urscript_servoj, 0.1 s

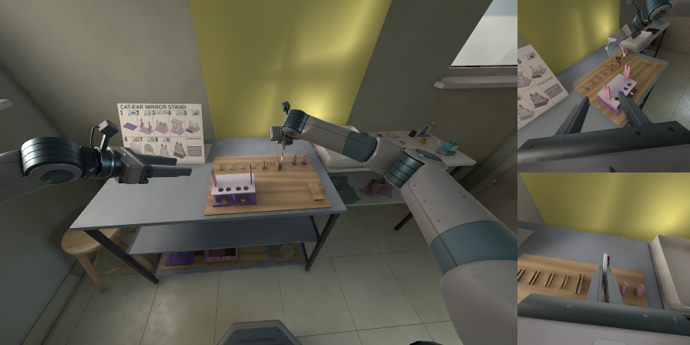R joints 77 30 -75 94 -142 76 62, 828 -143 160, 73 2 -69, 3 -100 1, 7. L joints 78 74 -73 136 69 -46 -151, 568 224 238, 60 -54 -59, -66 -75 1, 70. Torso joints 619. Base. Head -3 42. Camera 139 -3 591, 74 -4 -67, -5 -100 0
servoj([1.3360, 0.5211, -1.3004, 1.6368, -2.4755, 1.3196, 1.0754]) # right
rq_move(240) # right
servoj([1.3664, 1.2831, -1.2717, 2.3684, 1.2059, -0.8085, -2.6396]) # left
rq_move(116) # left
set_torso([0.619])
set_base([0.000, 0.000, 0.0000])
set_head([-0.0533, 0.7334])

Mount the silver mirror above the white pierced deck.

servoj([1.3991, 0.5409, -1.2684, 1.6819, -2.3258, 1.2719, 0.9034]) # right
rq_move(255) # right
set_base([0.000, 0.000, 0.0003])
set_head([-0.0509, 0.7335])
